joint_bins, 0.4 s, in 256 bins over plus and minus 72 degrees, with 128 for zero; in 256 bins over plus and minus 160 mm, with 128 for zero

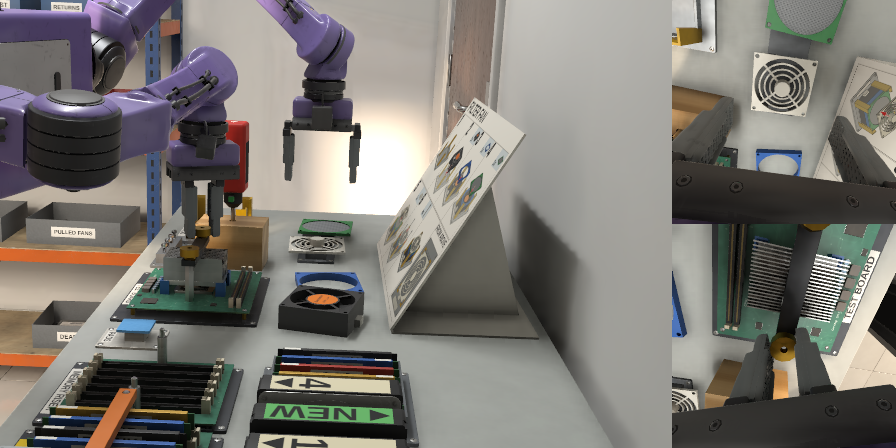R joints 82 9 96 106 43 119 108, 351 72 91, -1 0 -100, -80 -61 0, 24. L joints 159 39 10 114 -30 -68 -30, 454 313 136, 0 0 -100, 97 26 0, 94. Torso joints 707. Base. Camera 869 -1080 415, -26 94 -24, 96 28 4

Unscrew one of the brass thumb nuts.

139 129 120 128 144 115 51 41 129 128 128 128 129 127 128 255 125 128 128 128
